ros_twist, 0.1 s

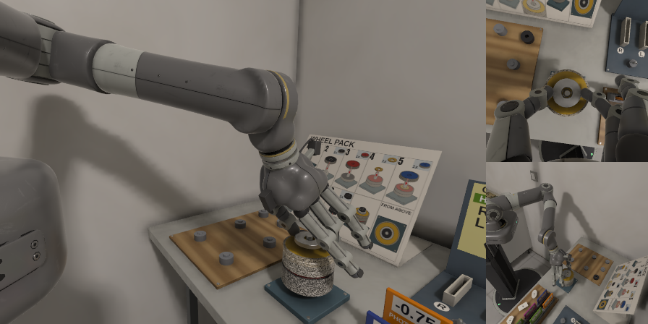R 513 -245 128, 39 -27 -88, -54 -84 2, 50, tips 0 -38 176, 30 95 176, 0 36 178, -30 106 172. Base. Camera 10 -256 374, 94 26 -21, 27 -96 1

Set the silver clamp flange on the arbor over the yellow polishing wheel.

twist: {linear: {x: 0.000, y: 0.000, z: 0.000}, angular: {x: 0.00, y: 0.00, z: 0.00}}
gripper: {position: 0.035}
thumb: {thumb_x: 0.000, thumb_y: 0.000, thumb_z: 0.000}
index: {index_x: 0.000, index_y: 0.000, index_z: 0.000}
middle: {middle_x: 0.000, middle_y: 0.000, middle_z: 0.000}
ring: {ring_x: 0.000, ring_y: 0.000, ring_z: 0.000}
cmd_vel: {linear: {x: 0.000, y: 0.000}, angular: {z: 0.00}}
